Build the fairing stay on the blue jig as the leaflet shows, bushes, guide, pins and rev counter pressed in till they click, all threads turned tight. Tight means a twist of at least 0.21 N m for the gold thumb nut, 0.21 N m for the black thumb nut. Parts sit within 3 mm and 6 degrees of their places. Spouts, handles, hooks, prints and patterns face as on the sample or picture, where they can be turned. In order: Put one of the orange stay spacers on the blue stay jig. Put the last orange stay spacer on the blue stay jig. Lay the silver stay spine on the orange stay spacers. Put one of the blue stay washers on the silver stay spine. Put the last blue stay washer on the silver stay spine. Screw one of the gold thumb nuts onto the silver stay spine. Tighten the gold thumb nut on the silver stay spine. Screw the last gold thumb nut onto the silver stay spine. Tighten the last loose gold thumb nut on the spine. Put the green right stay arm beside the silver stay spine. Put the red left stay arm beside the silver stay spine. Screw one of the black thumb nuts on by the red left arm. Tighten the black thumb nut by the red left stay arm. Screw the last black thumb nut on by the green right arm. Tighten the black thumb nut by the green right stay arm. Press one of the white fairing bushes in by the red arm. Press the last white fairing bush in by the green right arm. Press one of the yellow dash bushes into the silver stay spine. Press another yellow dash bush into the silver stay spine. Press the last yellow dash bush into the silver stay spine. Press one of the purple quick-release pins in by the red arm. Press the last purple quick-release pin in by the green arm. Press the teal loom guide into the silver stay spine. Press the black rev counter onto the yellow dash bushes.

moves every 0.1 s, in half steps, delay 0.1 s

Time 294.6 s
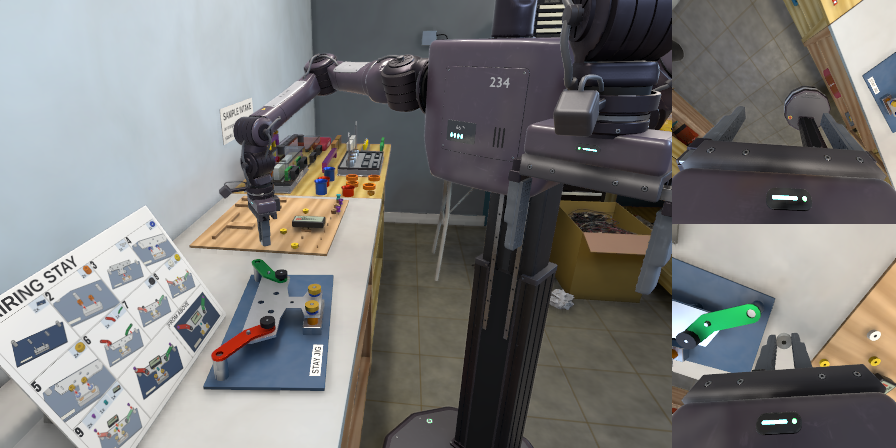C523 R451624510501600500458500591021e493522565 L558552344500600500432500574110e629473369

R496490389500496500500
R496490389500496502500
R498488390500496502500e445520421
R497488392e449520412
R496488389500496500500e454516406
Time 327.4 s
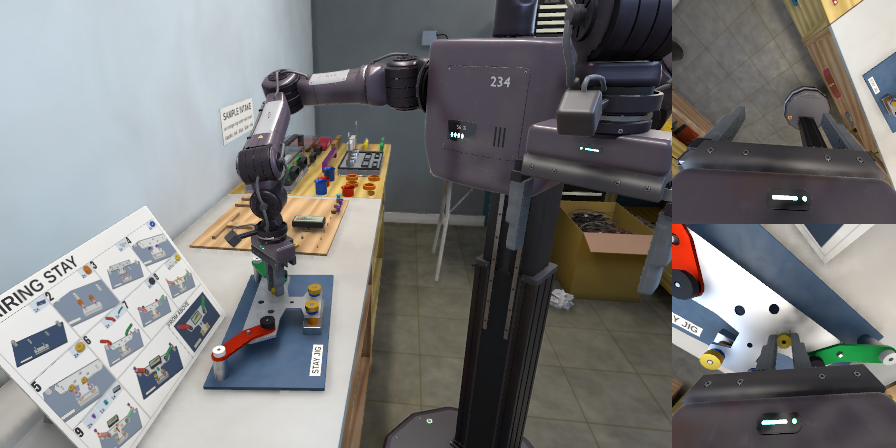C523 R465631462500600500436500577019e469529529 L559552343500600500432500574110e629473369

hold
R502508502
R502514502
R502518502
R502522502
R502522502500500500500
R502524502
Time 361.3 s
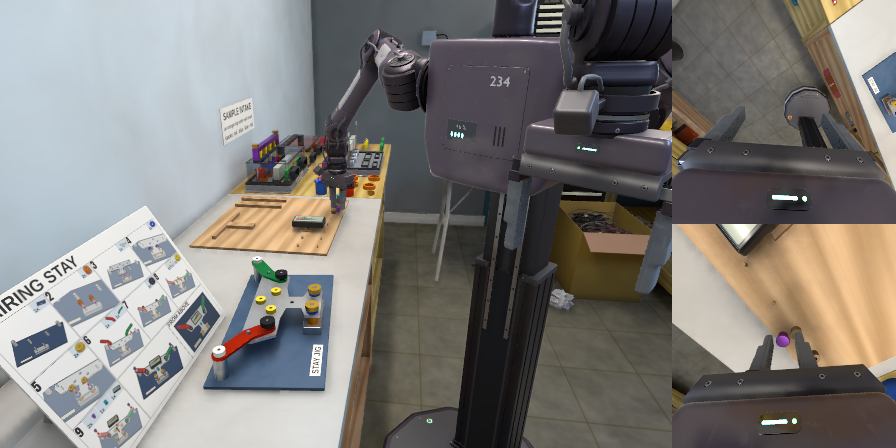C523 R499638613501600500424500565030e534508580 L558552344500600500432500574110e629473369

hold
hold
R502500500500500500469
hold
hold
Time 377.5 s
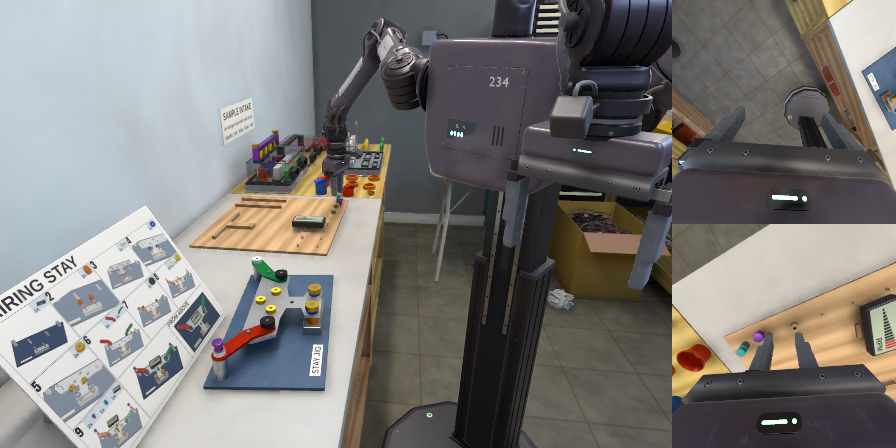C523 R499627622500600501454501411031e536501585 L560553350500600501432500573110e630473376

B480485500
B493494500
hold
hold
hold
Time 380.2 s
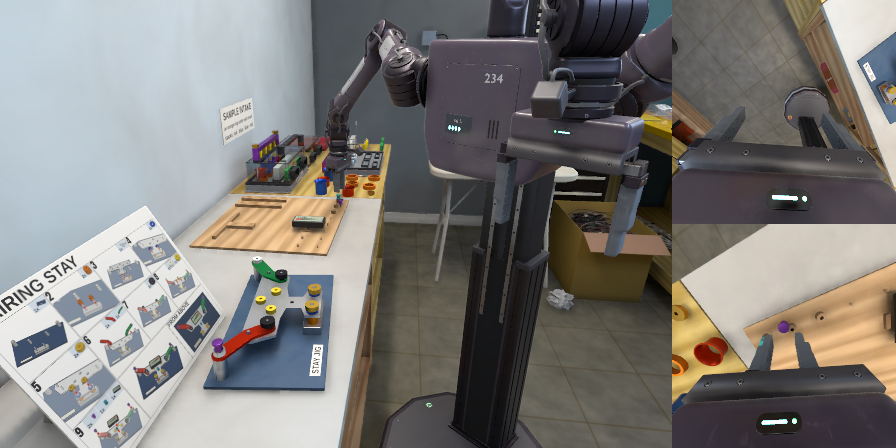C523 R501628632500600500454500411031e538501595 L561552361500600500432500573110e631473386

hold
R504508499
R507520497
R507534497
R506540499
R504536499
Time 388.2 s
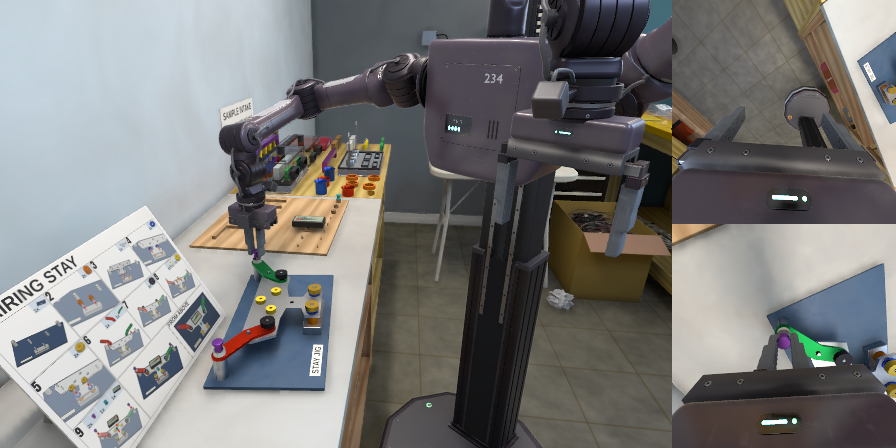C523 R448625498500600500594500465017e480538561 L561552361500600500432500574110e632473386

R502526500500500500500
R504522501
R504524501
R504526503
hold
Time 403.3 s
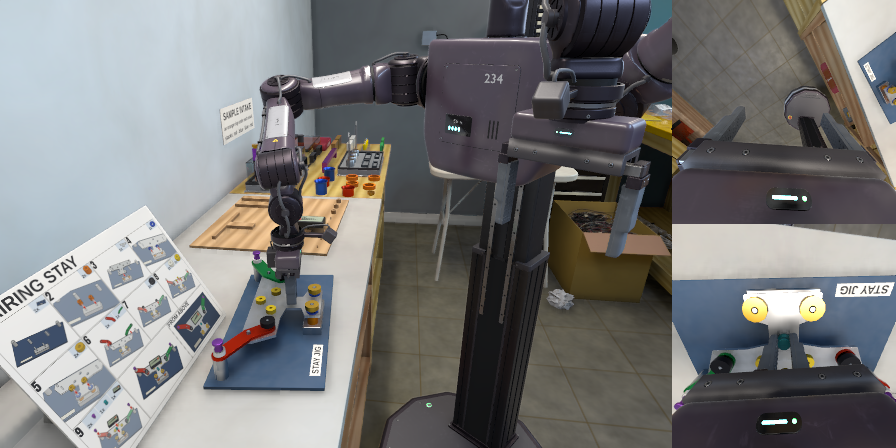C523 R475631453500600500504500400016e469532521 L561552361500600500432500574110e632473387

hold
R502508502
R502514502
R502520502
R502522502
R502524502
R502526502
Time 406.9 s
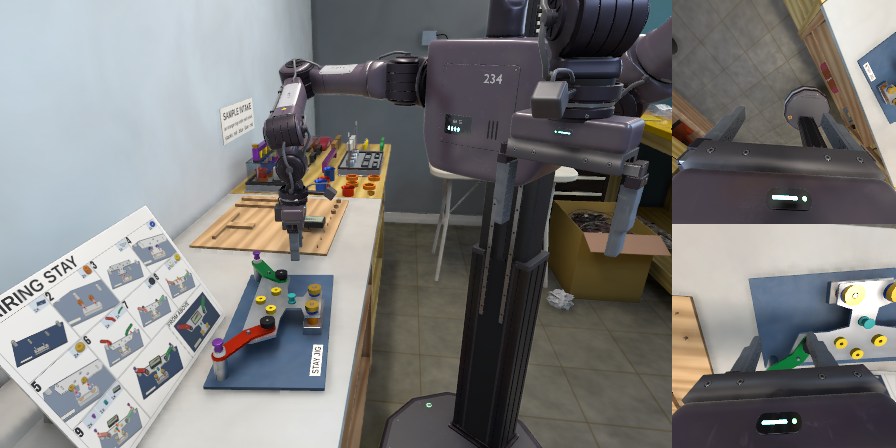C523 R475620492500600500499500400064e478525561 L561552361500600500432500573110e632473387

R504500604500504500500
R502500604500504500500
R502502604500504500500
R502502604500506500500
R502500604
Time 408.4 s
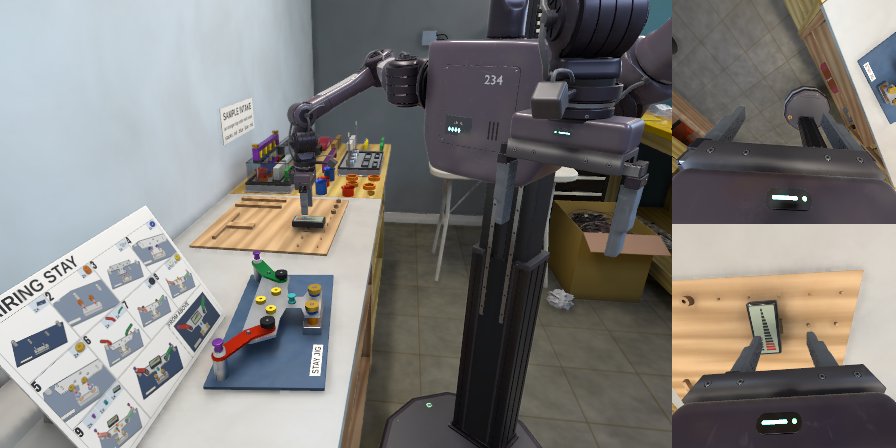C523 R475625576500600500488500401064e536520599 L561552361500600500432500574110e631474387

R503506527
R502502513500500500500
hold
L504500501
hold
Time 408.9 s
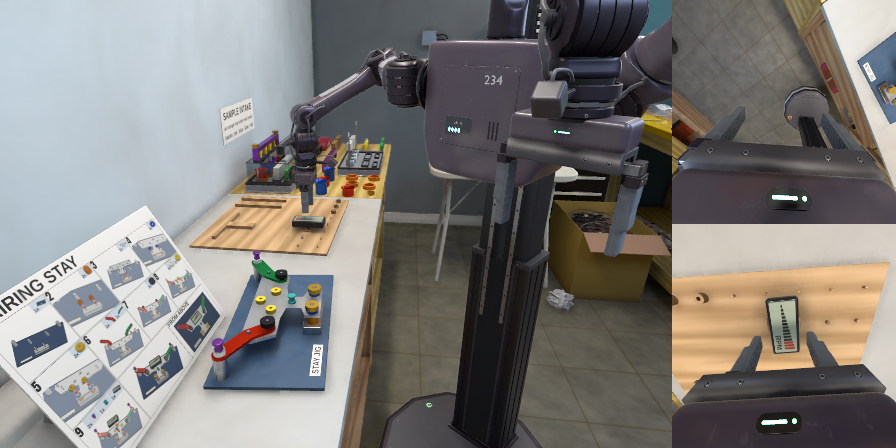C523 R475626583500600500487500401064e537520599 L561552361500600500432500573110e631474387

hold
hold
R502498498
R503498496
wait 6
R506510501
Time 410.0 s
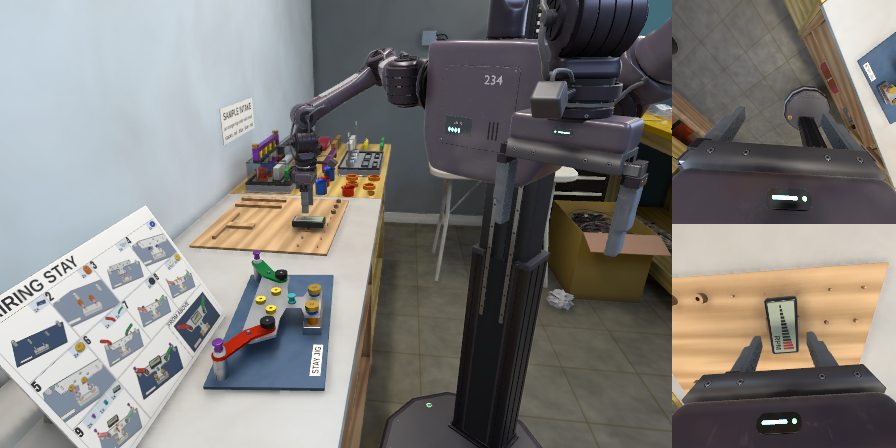C523 R475626582500600500487500401064e537520599 L561552361500600500432500573110e631474387

R508522501
R508534501
R506540501e486518499
R506536501e490518500
R504526501
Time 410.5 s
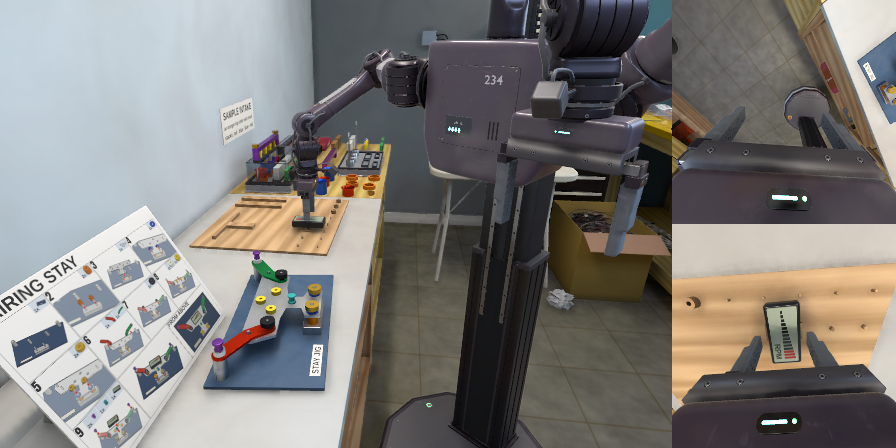C523 R476633582500600500487500401064e535522599 L561552361500600500432500573110e631473387

R504518499
R504512499
hold
hold
R502498500500500500460
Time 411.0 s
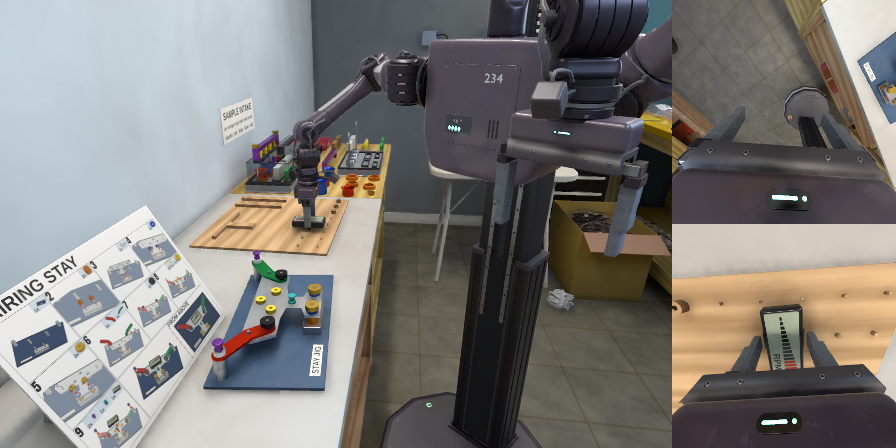C523 R476639582500600500487500401064e533523598 L561552361500600500432500573110e632473386

R502498500500500500460
R502498500500500500460
hold
R504498501500500500460
R504498499500500500490
R504498499500500500490
R502498500500500500490
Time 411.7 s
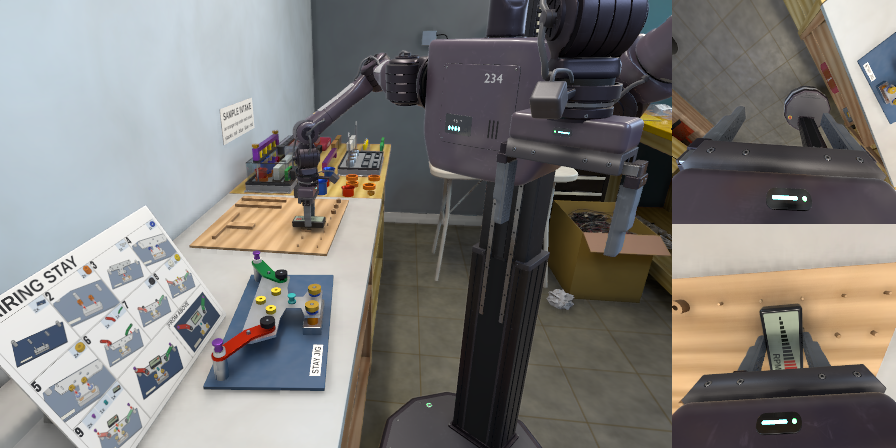C523 R476639582500600500487500401051e533523598 L561552361500600500432500573110e632473386

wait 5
R504482499
R503464496
R500446480500506502500e518492501
R498436457500514500500e514496501 Le496500499
R495450428500524500500e490506498
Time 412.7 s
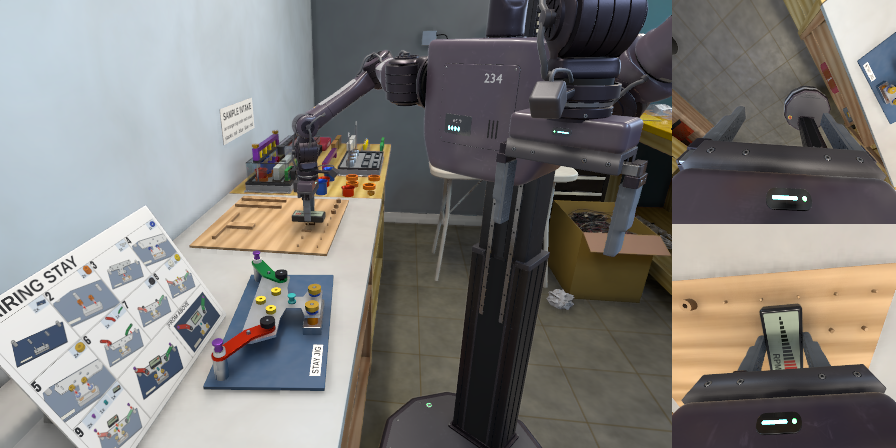C523 R476632581500600500485500401051e536522599 L561552361500600500432500574110e632473386

R493474405500530500500e464514496
R488484396500532500500e447516492
R488486396500534500500e439518489
R488486396498534500500
R490486397498534500500e414498472
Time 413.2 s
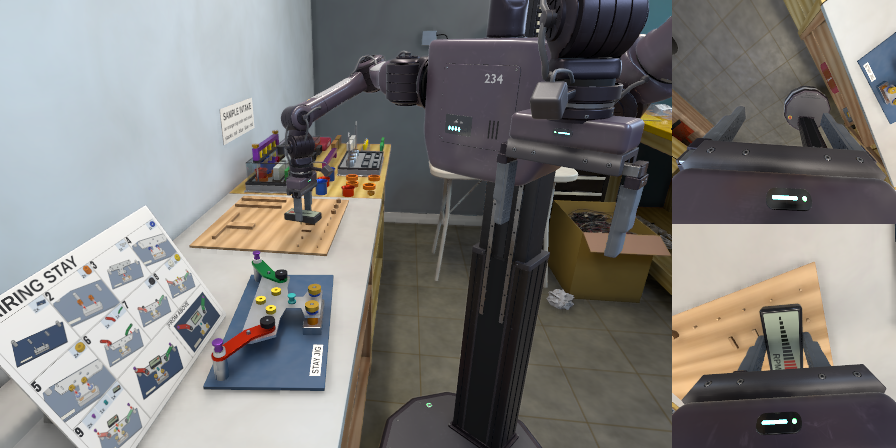C523 R473624556500600500459500409051e527525597 L561552361500600500432500573110e631473386

R493486395500534500500
R495486395500534500500
R491484395500534500500
R491484395498534500500
R491484395498534500500
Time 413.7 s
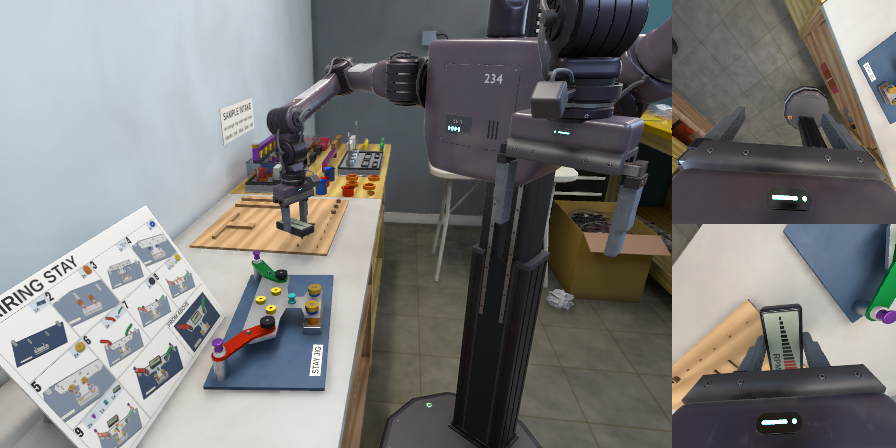C523 R470620527500600500432500427051e503525587 L561552361500600500432500574110e632473386

R490486397500536500500
R491486395500536500500
R493484395500534502500e427490408
R490484397500534502500e436486403 Le494496499
R490486397500534500500e445490401
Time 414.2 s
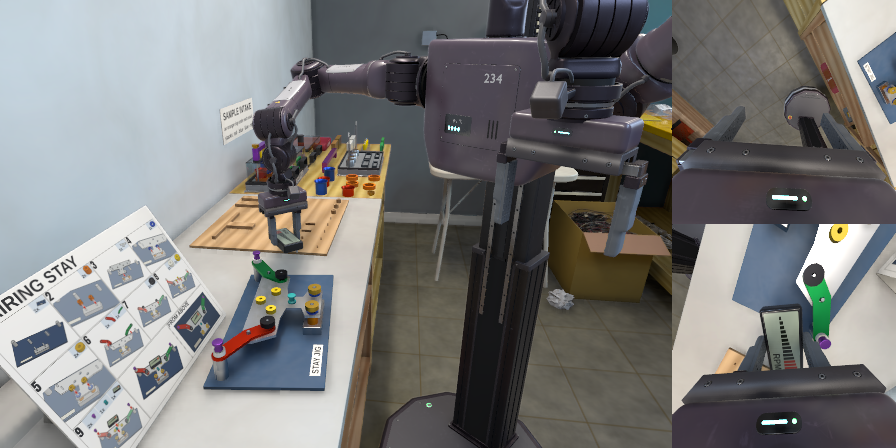C523 R467617498500600500412500452051e481524566 L561552361500600500432500574110e632473386

R490488399500534500500e455494398
R490490397498534500500e464494398
R490500397498534502500
R493514403500532502500
R495520418500528500500
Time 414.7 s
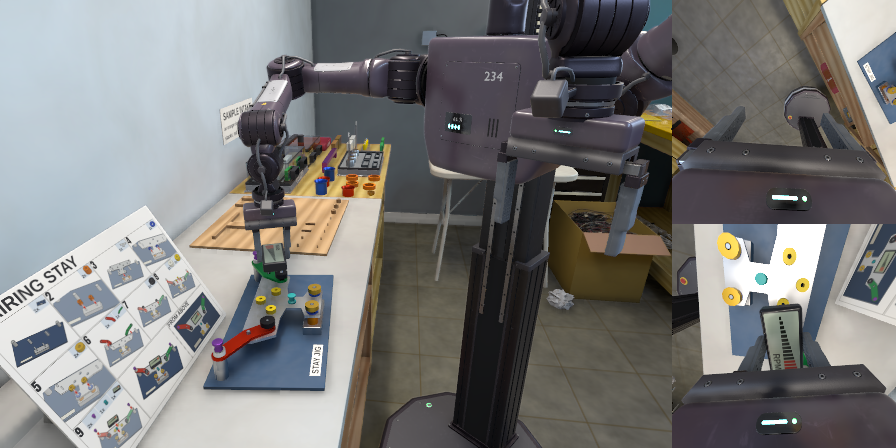C523 R463615469500600500401500483051e470522539 L561552361500600500432500574110e632472386

R494518434500522500500
R496514457498514500500
R498508475498508502500
R501502492
hold
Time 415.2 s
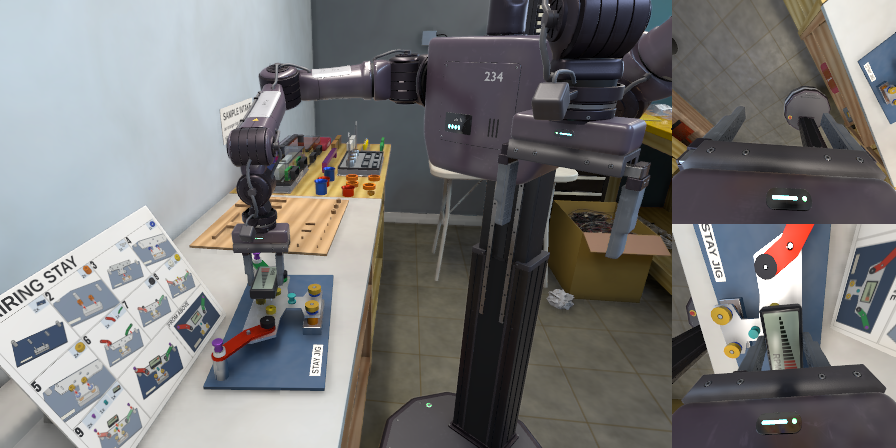C523 R462620453500600500400500501051e468526522 L561552360500600500432500574110e632472386

R502498502500500500500
hold
hold
hold
hold
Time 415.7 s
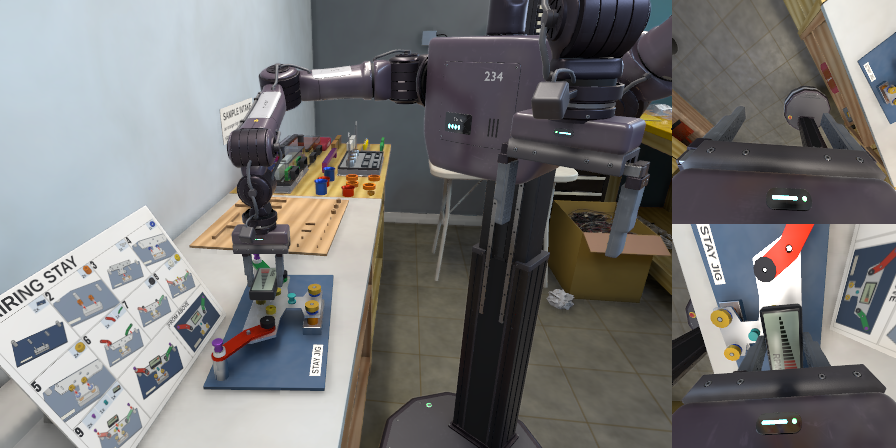C523 R462620452500600500400500502051e468526522 L561552361500600500432500573110e632472386

R502496502
hold
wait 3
R502498502
R501498504
hold
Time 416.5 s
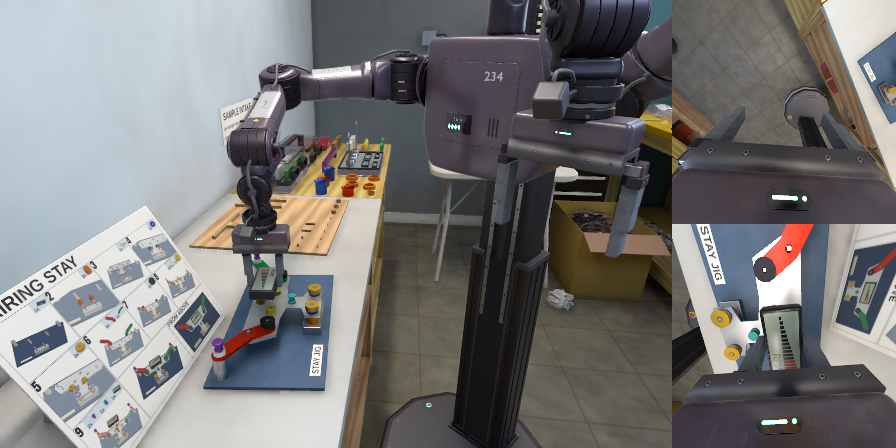C523 R462620452500600500400500502051e468526522 L561552361500600500432500574110e632472386

hold
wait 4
R502502502
R501512504500502500500
R501518504
R502516502
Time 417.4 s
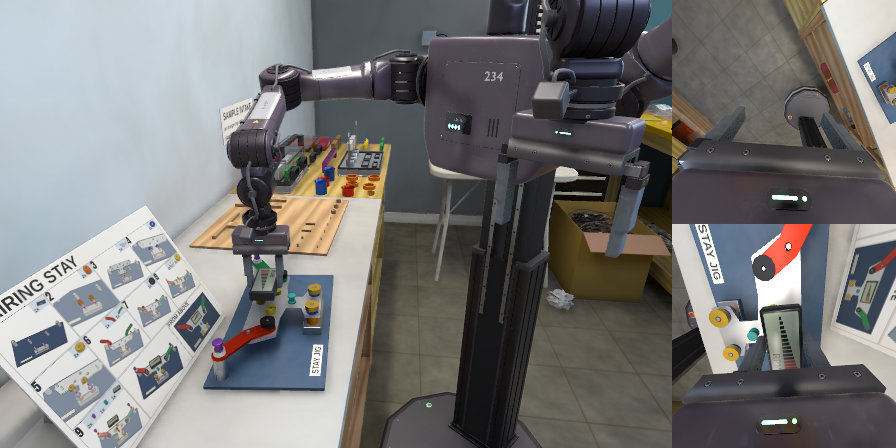C523 R461622453500600500400500502051e468526522 L561552361500600500432500574110e632472386

R502512500
R502510502500500500500
R500506502
hold
R502498502
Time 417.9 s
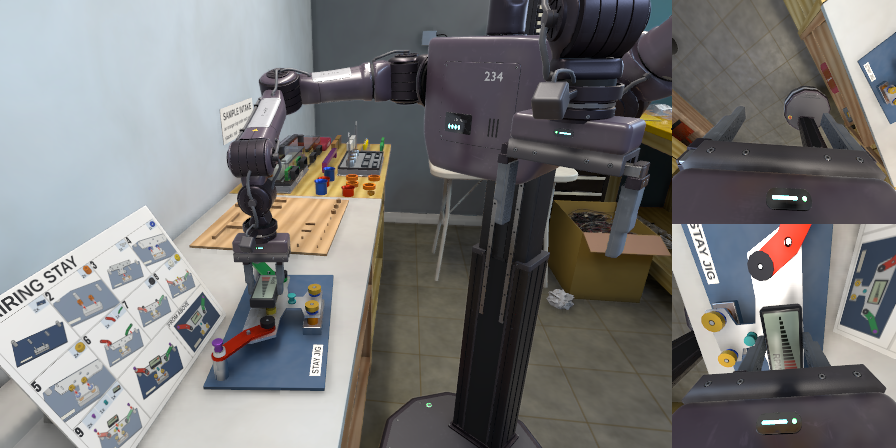C523 R461626453500600500400500502051e468528521 L561552361500600500432500573110e632472386

hold
hold
R502506502
R502516502
R502518502
R502518502
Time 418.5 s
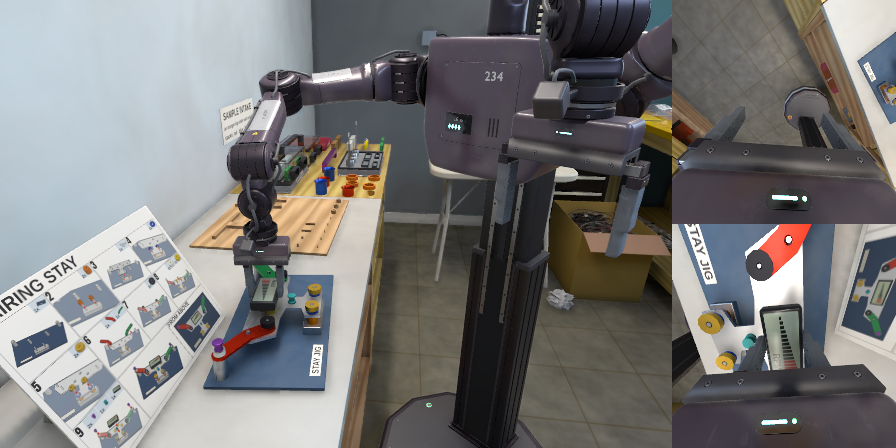C523 R461627453500600500400500502051e469529521 L561552361500600500432500574110e632472386

R502522502
R501524504
hold
R501524504
hold
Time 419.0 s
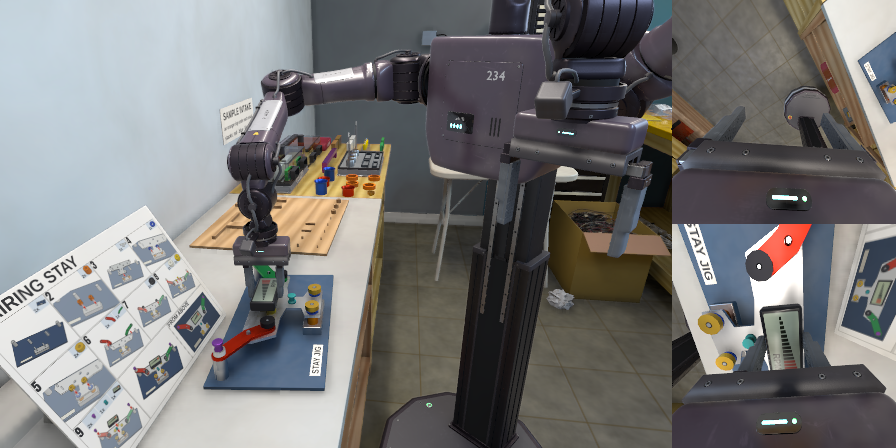C523 R461627453500600500400500502051e469529520 L562552361500600500432500574110e632472386

hold
R501512504
R501502504500500500510
R501500504
hold
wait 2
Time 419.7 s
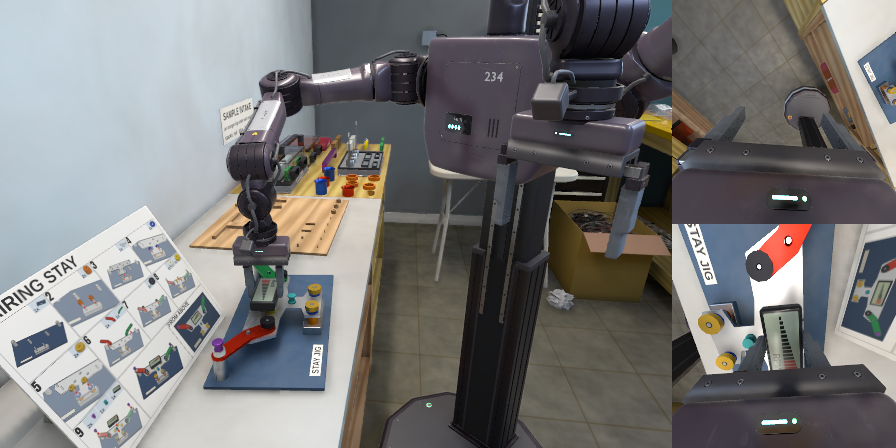C523 R461627453500600500400500502051e469529521 L561552360500600500432500573110e632472386

hold
R502496502
R502484500
R502470500
R502468502
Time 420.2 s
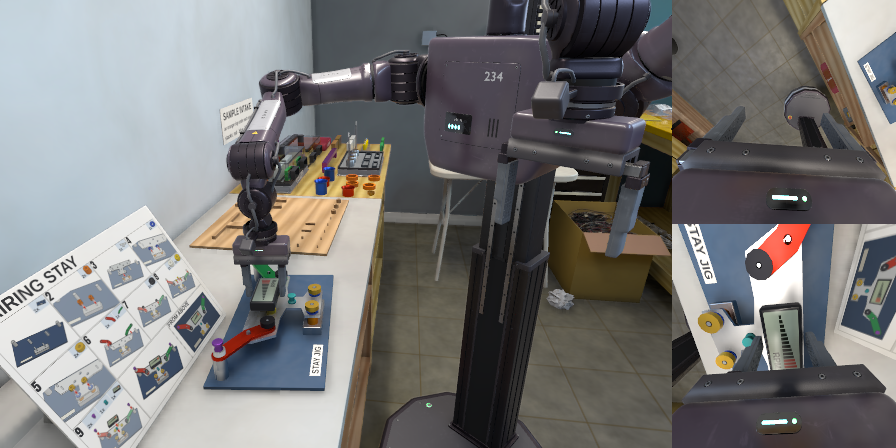C523 R461626453500600500400500502061e468529521 L561552361500600500432500574110e632472386

R502474502500500500460
R501484504500500500460
R503496505500500500460
hold
R502500502500500500460
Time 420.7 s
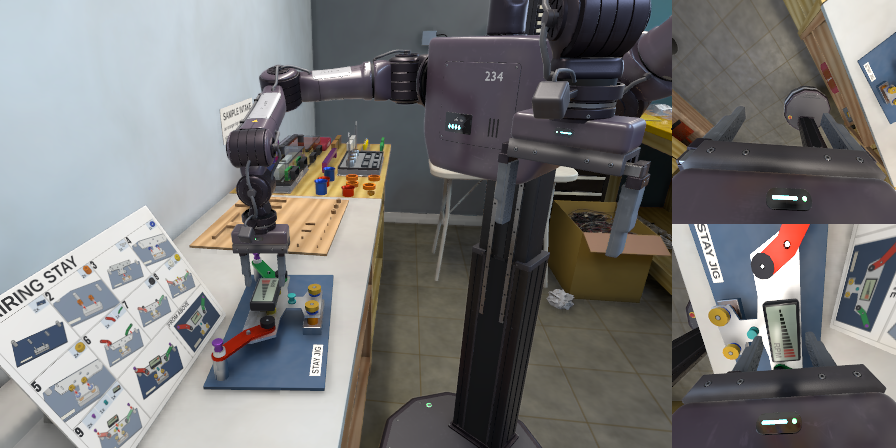C523 R461621453500600500400500502056e468527523 L561552361500600500432500573110e632472386

R502498502500500500460
hold
hold
hold
R502508502
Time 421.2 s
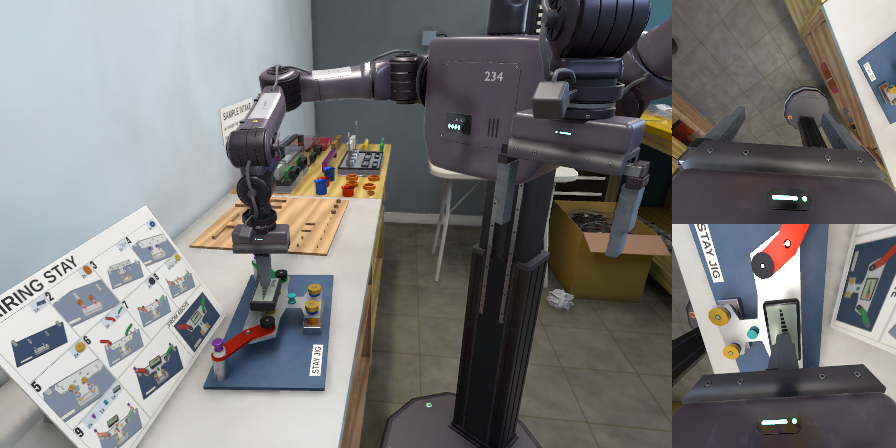C523 R461621453500600500400500502000e468527523 L561552361500600500432500574110e632472386

R502514502
R502516500
R500516500
R502514502
R502518502
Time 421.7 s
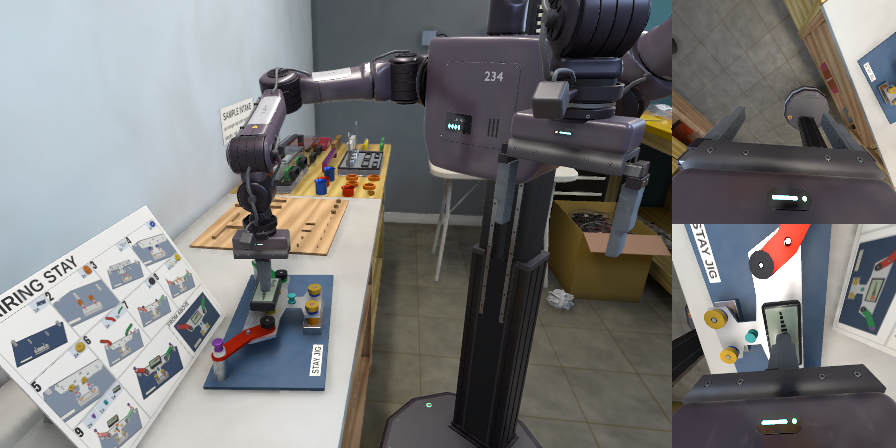C523 R461624453500600500400500503000e468528522 L561552361500600500432500574110e632472386

R502524502
R502528502
R501532504
R501534504
hold
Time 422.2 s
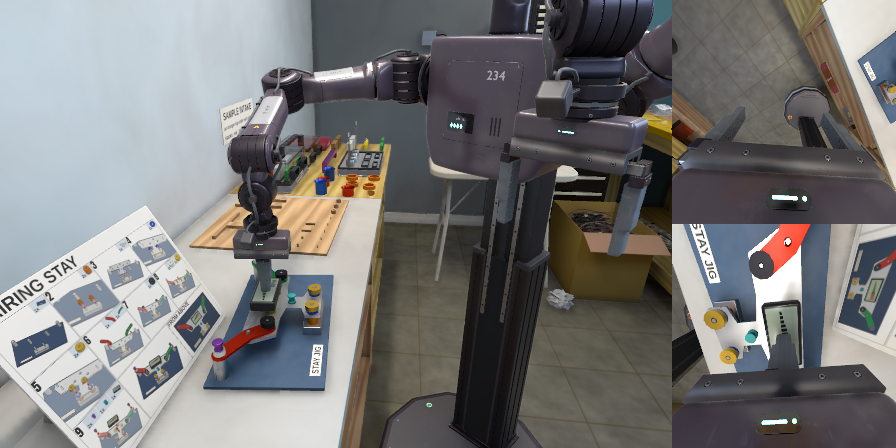C523 R462624453499600500400499503000e469528521 L562552361500600500432500574110e632472386

R500534502
hold
hold
hold
R500518502e500502498
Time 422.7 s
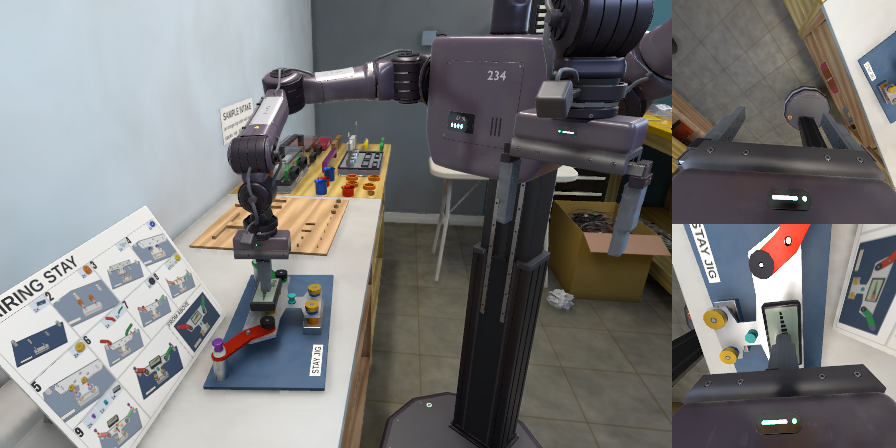C523 R462624453500600500400500503000e469529521 L562552361500600500432500574110e631472386

R500502502e500494502
R500488502e499492504
R500472502498500502540e499486508
R505448505500500502540e499470506
R507428505500500500540e500454502 Le494496499
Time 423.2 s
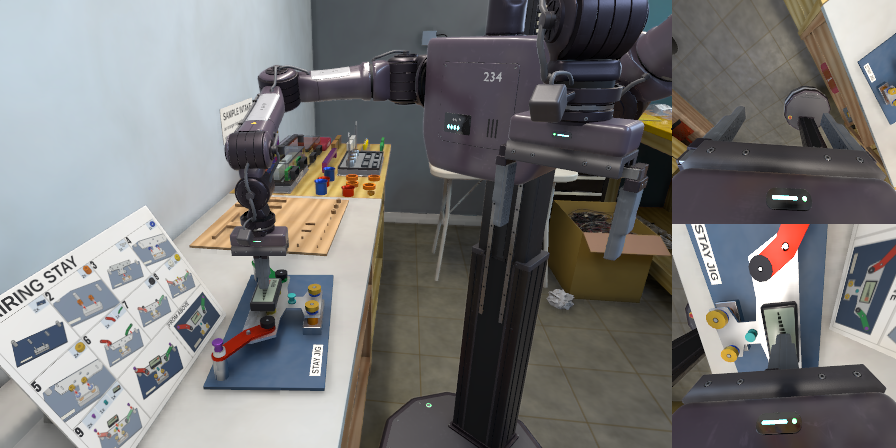C523 R461620453500600500400500502000e468526522 L561552360500600500432500573110e632472386

R506418503500500500540e500440500
R502420502500500500540e505436497 Le490504498
R500432500500500500539e507440497
R500444500e507456495
R500460500e505468493
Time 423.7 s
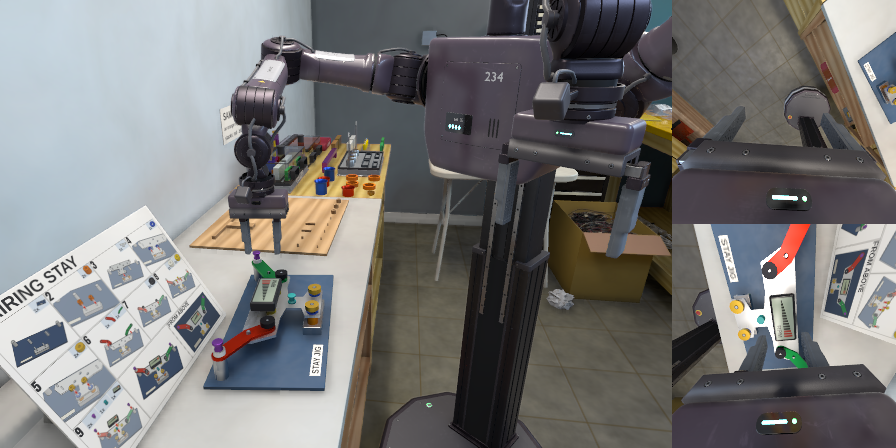C523 R462600453500600500400500503056e469511524 L561552361500600500432500573110e632473386

R503478505e504482491
R504490503e502492490
Re501496494
hold
hold
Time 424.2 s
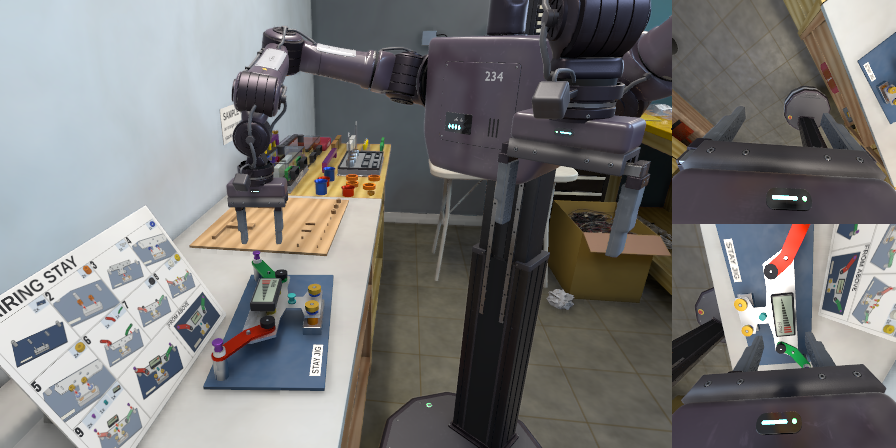C523 R462596453500600500400500503059e470506524 L561552361500600500432500574110e632472386

hold
hold
hold
hold
hold
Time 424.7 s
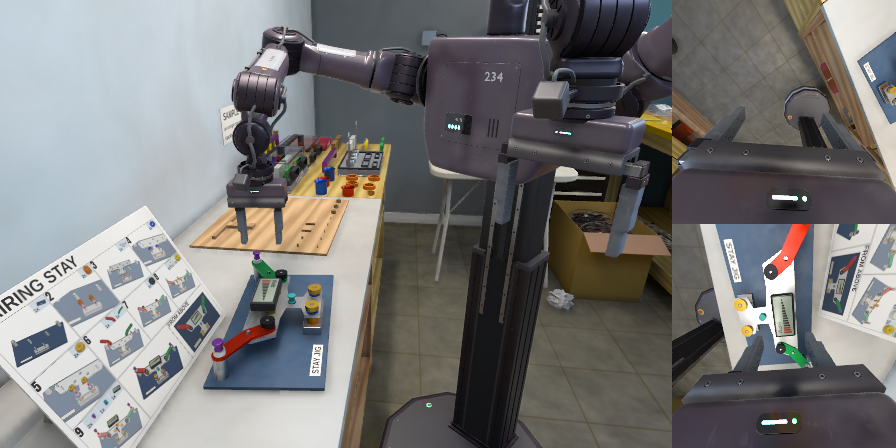C523 R462596453500600500400500503059e470506524 L561552361500600500432500574110e632472386

hold
hold
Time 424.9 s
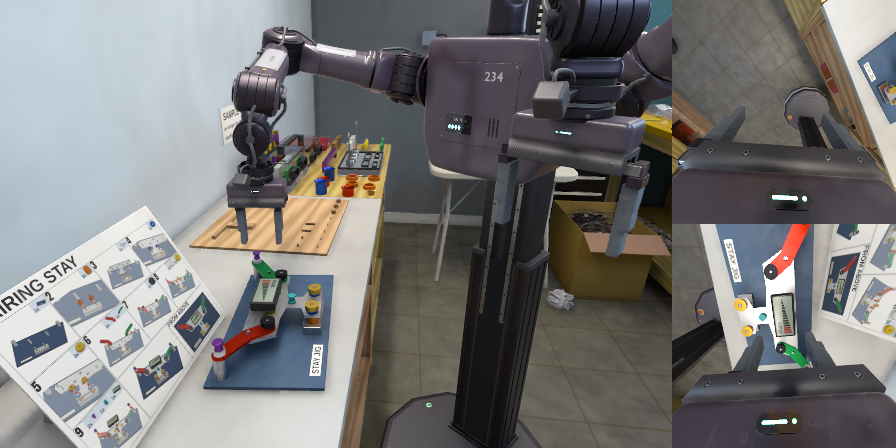C523 R462596453500600500400500503059e470506524 L561552361500600500432500574110e632472386

hold
hold
R502498502
done
